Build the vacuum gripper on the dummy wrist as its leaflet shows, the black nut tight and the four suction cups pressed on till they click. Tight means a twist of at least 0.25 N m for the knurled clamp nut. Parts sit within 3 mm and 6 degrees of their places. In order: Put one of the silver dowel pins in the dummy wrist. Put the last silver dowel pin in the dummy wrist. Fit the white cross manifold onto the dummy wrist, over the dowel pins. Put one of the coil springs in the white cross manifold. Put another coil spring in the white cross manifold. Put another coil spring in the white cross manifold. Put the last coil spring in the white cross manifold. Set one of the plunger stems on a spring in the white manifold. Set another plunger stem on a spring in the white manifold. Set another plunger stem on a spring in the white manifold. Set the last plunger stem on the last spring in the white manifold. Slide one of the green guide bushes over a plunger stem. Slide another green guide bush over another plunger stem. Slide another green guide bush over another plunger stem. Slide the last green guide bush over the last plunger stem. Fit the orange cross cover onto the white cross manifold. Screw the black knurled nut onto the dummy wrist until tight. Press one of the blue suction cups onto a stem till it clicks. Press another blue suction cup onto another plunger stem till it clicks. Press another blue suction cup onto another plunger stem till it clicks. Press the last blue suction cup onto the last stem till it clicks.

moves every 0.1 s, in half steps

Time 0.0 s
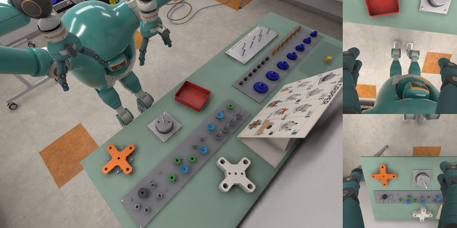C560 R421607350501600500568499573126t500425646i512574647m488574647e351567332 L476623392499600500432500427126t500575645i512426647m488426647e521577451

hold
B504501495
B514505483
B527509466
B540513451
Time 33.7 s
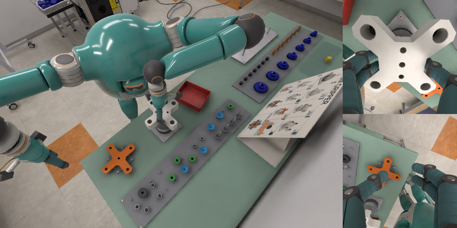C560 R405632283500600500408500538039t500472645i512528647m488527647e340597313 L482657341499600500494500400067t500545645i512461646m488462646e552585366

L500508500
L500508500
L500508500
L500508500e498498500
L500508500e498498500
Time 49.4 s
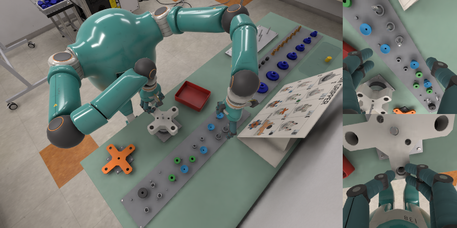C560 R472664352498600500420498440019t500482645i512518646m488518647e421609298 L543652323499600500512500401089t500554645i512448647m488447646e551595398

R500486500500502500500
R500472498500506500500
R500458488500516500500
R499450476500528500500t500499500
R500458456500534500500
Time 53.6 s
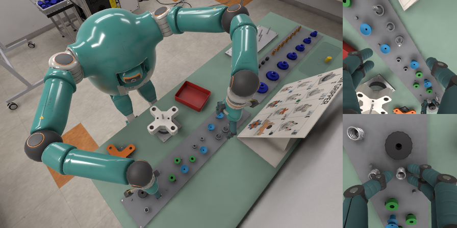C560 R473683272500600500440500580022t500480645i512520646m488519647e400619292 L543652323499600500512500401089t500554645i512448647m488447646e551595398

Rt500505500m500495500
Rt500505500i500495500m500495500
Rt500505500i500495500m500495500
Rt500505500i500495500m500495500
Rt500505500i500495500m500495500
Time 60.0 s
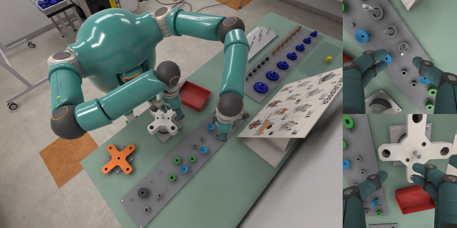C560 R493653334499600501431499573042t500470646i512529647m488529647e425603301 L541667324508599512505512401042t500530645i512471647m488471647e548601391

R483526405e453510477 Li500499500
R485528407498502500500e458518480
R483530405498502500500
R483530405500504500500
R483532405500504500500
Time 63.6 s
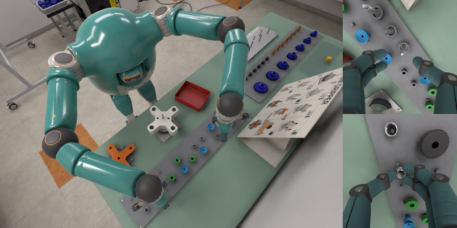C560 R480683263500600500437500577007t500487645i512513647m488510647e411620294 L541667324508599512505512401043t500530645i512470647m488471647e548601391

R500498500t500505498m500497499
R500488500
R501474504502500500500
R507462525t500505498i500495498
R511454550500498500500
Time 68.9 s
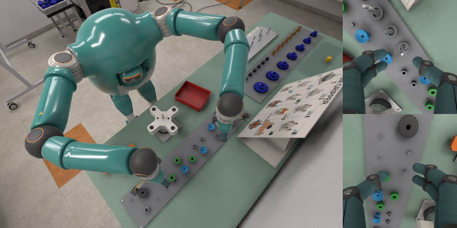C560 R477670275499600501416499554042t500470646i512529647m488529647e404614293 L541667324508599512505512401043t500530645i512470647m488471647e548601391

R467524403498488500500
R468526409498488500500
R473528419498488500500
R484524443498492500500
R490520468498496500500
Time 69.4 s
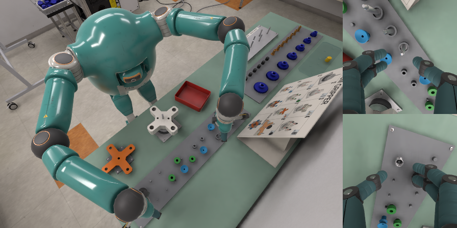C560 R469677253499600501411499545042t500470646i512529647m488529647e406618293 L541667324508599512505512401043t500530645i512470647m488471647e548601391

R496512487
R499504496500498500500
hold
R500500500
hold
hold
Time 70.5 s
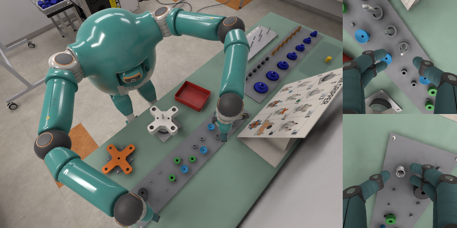C560 R468682251500600499410500544031t500475646i512524647m488524647e406621293 L541667324508599512505512401043t500530645i512470647m488471647e548601391

R500512500t500505500i500495500m500495500
Rt500505500i500495500m500495500
Rt500505500i500495500m500495500
Rt500505500i500495500m500495500
Rt500505500i500495500m500495500
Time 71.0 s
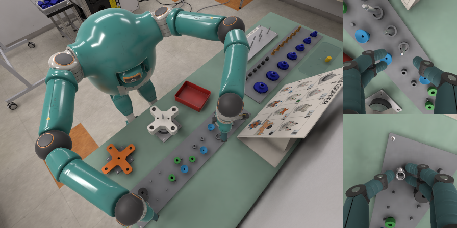C560 R468683251500600499410500544016t500483645i512517647m488516647e406622293 L541667324508599512505512401043t500530645i512470647m488471647e548601391

Rt500505500i500495500m500495500
Rt500505500i500495500m500495500
Rt500501500i500495500m500499500
Rt500499500i500495500
Ri500495500
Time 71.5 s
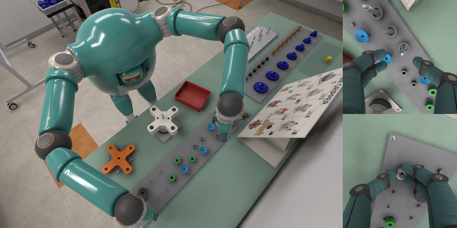C560 R468683251500600499410500544009t500486646i512510647m488514647e406621293 L541667324508599512505512401043t500530645i512470647m488471647e548601391

Rt500504498i500499499m500497499
R500498500t500508497i500499498m500495498
R502488500i500500499
R501474506502500498500t500506498i500498499
R502462529
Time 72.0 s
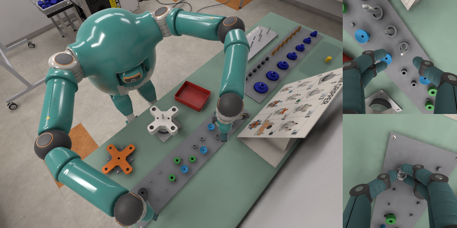C560 R468680251500600500410500544007t500488645i512510646m488514647e405620292 L541667324508599512505512401043t500530645i512470647m488471647e548601391

R503456553i500497499m500494498e470470496
R503456577e462466497
R503464595500498500500i500496499
R504470604t500506498m500493498
R503476605
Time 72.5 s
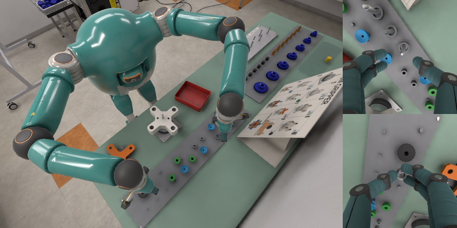C560 R469670272501600499410501543006t500488645i512509646m488513647e396613292 L541667324508599512505512401043t500530645i512470647m488471647e548601391

R503478607
R503478607
R505476606502498502500
R505476606
R505478608
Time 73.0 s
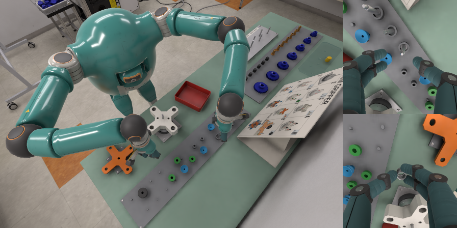C560 R470664301500600499409501542006t500488645i512509646m488513647e396609292 L541667324508599512505512401043t500530645i512470647m488471647e548601391

R505480606
R504484600502498500500e531480506
R504490587
R501500565
R501506538
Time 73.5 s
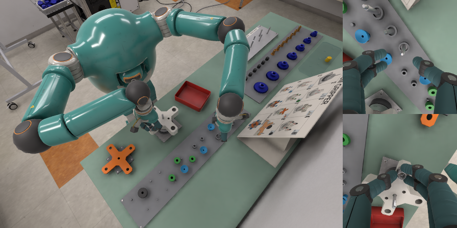C560 R471660326500600499409501541006t500488645i512509646m488513647e403606294 L541667324508599512505512401043t500530645i512470647m488471647e548601391

R502506516
R501502504
hold
hold
hold
R500502500
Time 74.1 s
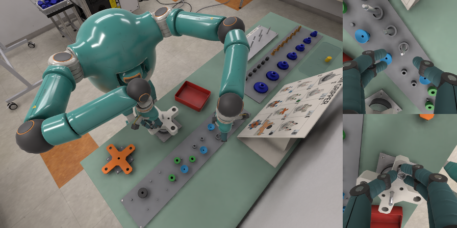C560 R472661328500600500409500541006t500488645i512509646m488513647e404606294 L541667324508599512505512401043t500530645i512470647m488471647e548601391

R498504502502500502500
R498508502
R500508500500500502500
R500508500
R500510500
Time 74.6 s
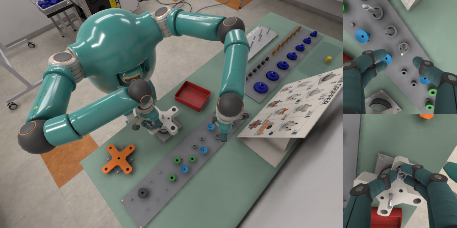C560 R471663328499600500409499541006t500488645i512509646m488513647e405607294 L541667324508599512505512401043t500530645i512470647m488471647e548601391

R498510500
hold
R500500500
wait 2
Rt500503499i500498499m500496499 L500508500t500495500i500505500m500505500
R500498500t500501500i500499500m500499500 L500516498
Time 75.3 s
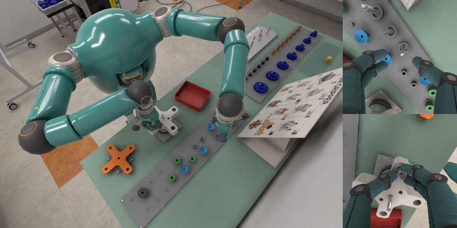C560 R471664328499600500409499541007t500487645i512509646m488513647e405607294 L541668324508599512505512401039t500529645i512472647m488472647e548602391

Rt500498500i500502500m500502500 L500524498500502500500t500495500i500505500m500505500
Rt500497500i500503500m500503500 L500528498t500495500i500505500m500505500
Rt500496500i500504500m500504500 L500528500t500495500i500505500m500505500
Rt500493500i500509500m500507500 L500522500t500495500i500505500m500505500
Rm500505499 L500516500t500495500i500505500m500505500
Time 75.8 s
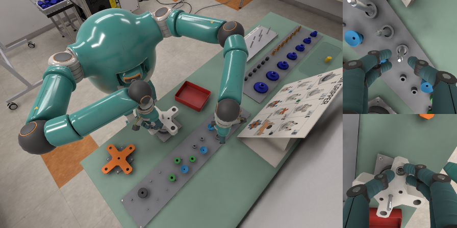C560 R471664328499600500409499541018t500481646i512515647m488519647e405607294 L541675324508599512504512401025t500521645i512479647m488480647e549605390

Rm500503499 L500510500t500495500i500505500m500505500
Lt500495500i500505500m500505500
Ri500502500 Lt500495500i500505500m500505500
Ri500501500 L498500500t500495500i500505500m500505500
Lt500495500i500505500m500505500
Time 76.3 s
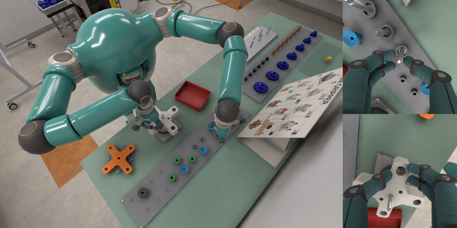C560 R471664328499600500409499541024t500479646i512520647m488520646e405607294 L541676324508599512504512401010t500514645i512486647m488486647e549606390

Lt500495500i500505500m500505500
Lt500495500i500505500m500505500
Lt500495500i500506500m500505500
Lt500501500i500501500m500505500
Lt500497498i500503498m500502499
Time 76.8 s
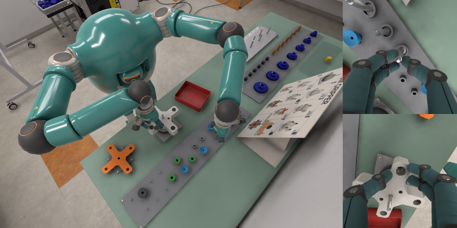C560 R471664328499600500409499541024t500479646i512520647m488521646e405607294 L541676324508599512504512401003t500511646i512489648m488493647e549606390

Lt500492496i500507496m500504497
Lt500486494i500511495m500507496
Lt500486493i500512495m500508496
R500498500t500496500i500504500m500504500 Lt500488494i500513495
R500488500500498500500t500488500i500513500m500512500 Lt500489495
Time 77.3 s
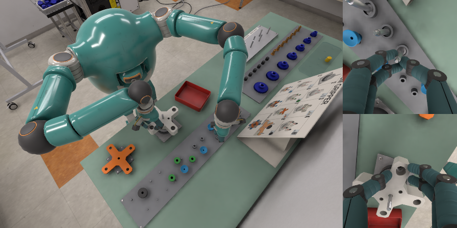C560 R471663328499600500409499541028t500477646i512522647m488522646e405607294 L541676324508599512504512401000t500507644i512489647m488499644e549606390

R501478496500494500500t500485500i500515500m500514500
R500478486500484500500 Li500514494m500503499
R500484474500472500500
R501488464500466500500
R501492462500464500500
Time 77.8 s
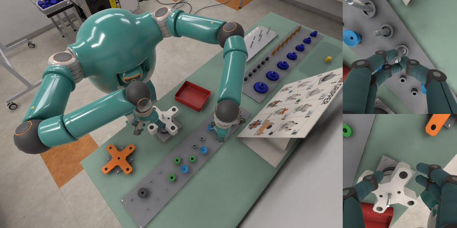C560 R471658322499600500402499520054t500464646i512535647m488535647e403606294 L541676324508599512504512401000t500507645i512489647m488498644e549606390

R502494460500464500500
R502494460500462498500
R500494460500462498500
R500496458498462500500 L500498500
R502496458498464500500 L500488500
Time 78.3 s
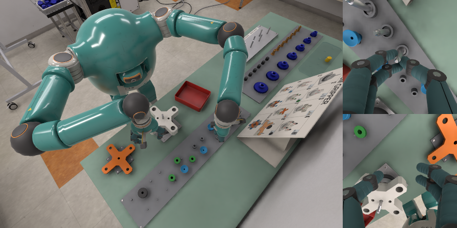C560 R471657312499600500401499488054t500463646i512535647m488535647e400608293 L541676324508599512504512401000t500507645i512489647m488499644e549606390

R502496460500464500500 L498478500
R500496460500462500500e492500499 L490470501
R500498458500462500500e492496499 L475466503e494474501
R502496458500462498500 L453460506
R502496460498462498500 L431458504500502500500
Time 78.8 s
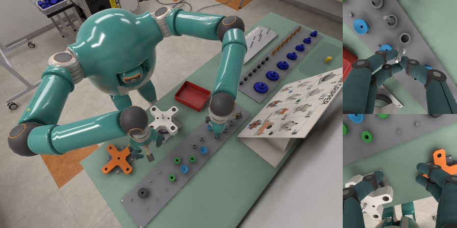C560 R472656300500600500413500452054t500463646i512535647m488535647e398608293 L534666324508599512504512401000t500507645i512489647m488498644e547600390

R500500460498464500500 L418460507
R500498460500464500500 L414460506500502500500
R502498460500462500500 L410460506500502500500
R502500460500462500500 L410462508500502500500
R502502458500462500500 L410464508500502500500i500515493
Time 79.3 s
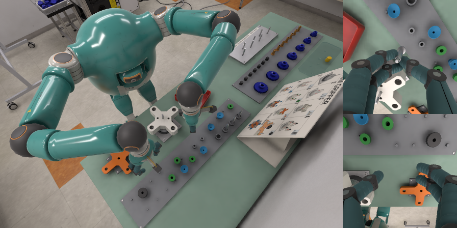C560 R472656288499600500434500424054t500463646i512535647m488535647e398609292 L510656326509599511501511401000t500507645i512489647m488498644e541593386

R500502458500464498500 L410468506
R499504464498466498500 L416478506500502500500
R500506468498468500500 L426490506
R501508478500476500500 L451504503502502502500
R502508488500486500500 L477514503
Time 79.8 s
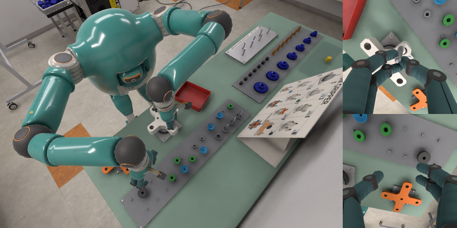C560 R472657280500600501457500410054t500463646i512535647m488535647e399611292 L492653328509599512500512401000t500507645i512489647m488498644e533590381

R501506494 L494512501
R500502498
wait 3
L500500500
hold
L498502498
L497506494
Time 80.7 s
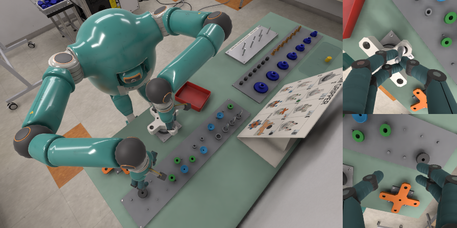C560 R472658280500600500458500409054t500463646i512535647m488535647e399611292 L491654328509599512500512401000t500507645i512489647m488498644e532590380

L497506494
L497506495
L498506498
L500508500
L500510500
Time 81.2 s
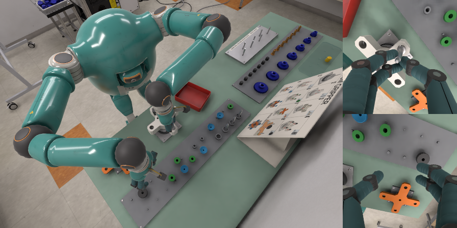C560 R472658280500600500458500409054t500463646i512535647m488535647e399611292 L490656327509599512500512401000t500507645i512489647m488498644e532592379

L500510500
L500508500
L500508500t500490496i500516493
L500510500
L500508500e500500500
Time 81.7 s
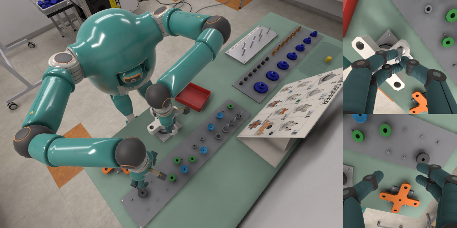C560 R472658280500600500458500409054t500463646i512535647m488535647e399611292 L490658327509599512500512401000t500507645i512489647m488499644e532593379

L500504500e498496500
Le498496500
hold
hold
Lt500495498i500508497m500502499
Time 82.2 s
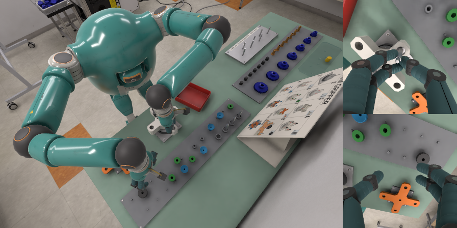C560 R472658280500600500458500409054t500463646i512535647m488535647e399611292 L490659327509599512500512401000t500507645i512489647m488499644e532592379

Lt500500499i500501500m500501500
Lt500502500i500499500m500498500
L500496500t500503500i500497500m500497500
L500484500t500503500i500496499m500495500
L504472501t500508500i500492499m500489501
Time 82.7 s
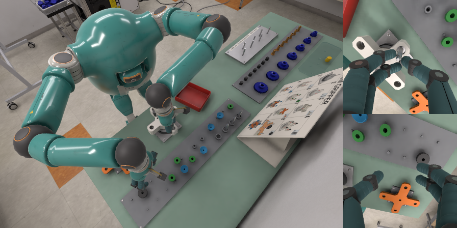C560 R472658280500600500458500409054t500463646i512535647m488535647e399611292 L491658327509599512500512401002t500511645i512486647m488496644e532592379

L524470503t500516500i500485499m500480502
L548474505t500519500i500484500m500478502
L574492508t500514500i500489500m500482502
L592510509502502500500i500495500
L600522510
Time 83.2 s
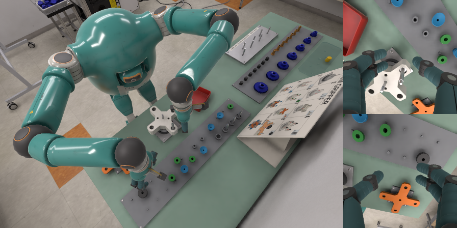C560 R472658280500600500458500409054t500463646i512535647m488535647e399611292 L508654328508599513499513401042t500530645i512470647m488472647e539591385

L600524510500500500500
L597524512
L599524512m500499500e535514537
L600526510e528510532
L596526507e524514528
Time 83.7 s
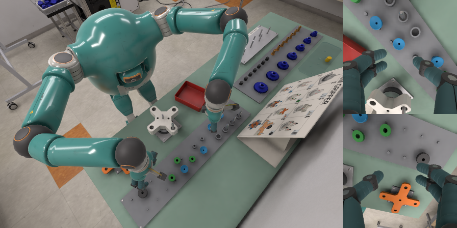C560 R472658280500600500458500409054t500463646i512535647m488535647e399611292 L535661331508599512499512401043t500531645i512470647m488470647e550596395

L590528509
L576528509
L554524505
L530520502
L512510502
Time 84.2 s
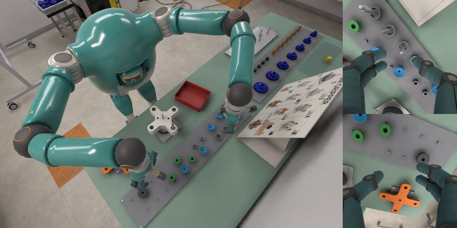C560 R472658280500600500458500409054t500463646i512535647m488535647e399611292 L550668332508599512499512401043t500531645i512470647m488470647e554600400

hold
L500500500
hold
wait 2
L498506500t500495500i500505500m500505500
L498514500
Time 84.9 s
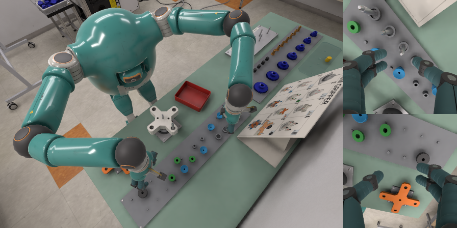C560 R472658280500600500458500409054t500463646i512535647m488535647e399611292 L550669332509599512499512401040t500529645i512472647m488472647e554601400

L500522500500502500500t500495500i500505500m500505500
L500526498t500495500i500505500m500505500
L500526498t500495500i500505500m500505500
L500522500t500495500i500505500m500505500
L500514500t500495500i500505500m500505500
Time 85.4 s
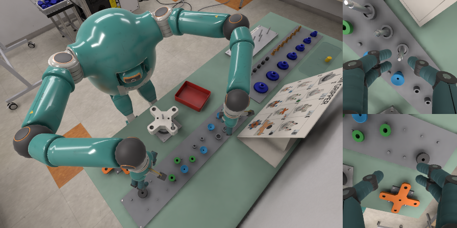C560 R472658280500600500458500409054t500463646i512535647m488535647e399611292 L550675332509599512498512401025t500521645i512479646m488479647e555604399

L500508500t500495500i500505500m500505500
L500504500t500495500i500505500m500505500
L500502500t500495500i500505500m500505500
Lt500495500i500505500m500505500
Lt500495500i500505500m500505500
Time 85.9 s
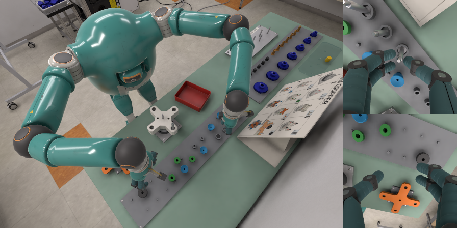C560 R472658280500600500458500409054t500463646i512535647m488535647e399611292 L550676332509599512498512401011t500514645i512486647m488486647e555604399

Lt500495500i500505500m500505500
Lt500495500i500505500m500505500
Lt500495500i500505500m500505500
Lt500501500i500501500m500505500
Lt500499499i500502499m500501499
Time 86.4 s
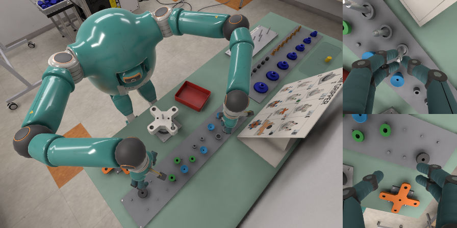C560 R472658280500600500458500409054t500463646i512535647m488535647e399611292 L550675332509599512498512401003t500511646i512489647m488493647e555604399

Lt500494497i500506497m500503498
Lt500488495i500509496m500506497
Lt500485493i500512495m500509496
L500498500500500498500t500487494m500507497
L500488500i500513495
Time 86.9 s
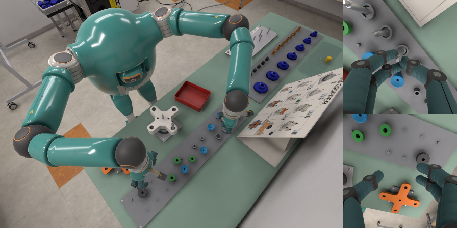C560 R472658280500600500458500409054t500463646i512535647m488535647e399611292 L550675332510599512498512401000t500507644i512489647m488498644e555604399

L500476500
L500460500i500514494
L494448499
L480432499
L462420499
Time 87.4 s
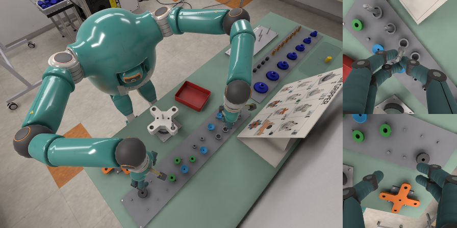C560 R472658280500600500458500409054t500463646i512535647m488535647e399611292 L547661332510599512498512401000t500507644i512489647m488498644e553599400

L440422498
L422436495
L410452495e471464480
L402464494500502500500
L400472494
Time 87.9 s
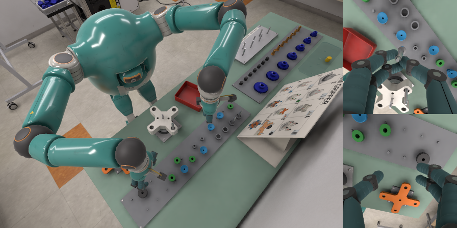C560 R472658280500600500458500409054t500463646i512535647m488535647e399611292 L524647331510599512497512401000t500507644i512489647m488498644e547590395

L400474494
L398474494
L400474494
L400474494
L398476496
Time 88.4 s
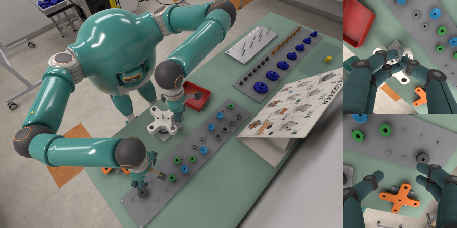C560 R472658280500600500458500409054t500463646i512535647m488535647e399611292 L497640330510599512497512401000t500507644i512489647m488498644e535584386

L398480494e440478465
L398488494500502500500
L404510495t500490495
L412536496
L438558495
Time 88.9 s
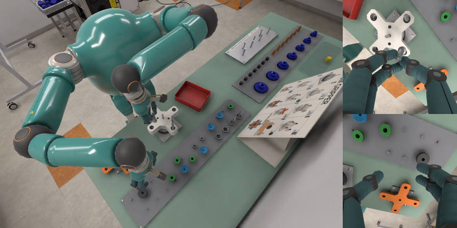C560 R472658280500600500458500409054t500463646i512535647m488535647e399611292 L471643329511599512497512401000t500507644i512489647m488498644e519582376

L464570497
L486558500
L496538499
L500518500
L500506500
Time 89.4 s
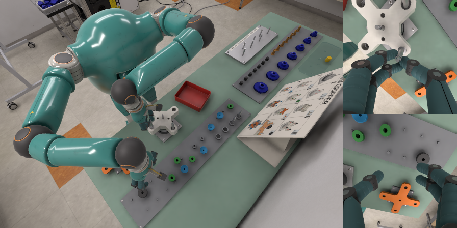C560 R472658280500600500458500409054t500463646i512535647m488535647e399611292 L468654329510599512497512401000t500507644i512489647m488498644e517588372

hold
Li500515493
hold
hold
L498500500500502500500
L496504499503502496500
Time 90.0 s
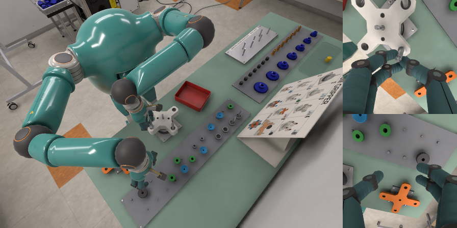C560 R472658280500600500458500409054t500463646i512535647m488535647e399611292 L468654328510599512496512401000t500507644i512489647m488498644e517588372

L496508499
L498508500
L500508500
L500510502
L500510502
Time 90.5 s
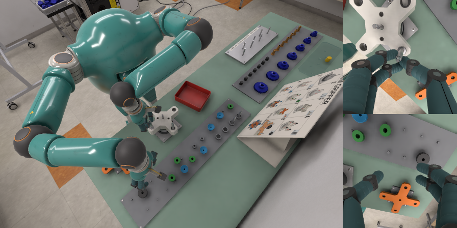C560 R472658280500600500458500409054t500463646i512535647m488535647e399611292 L468656329512598513496513401000t500507644i512489647m488498644e516589371

L500510500
L500508500
L500508500
L500506500
hold
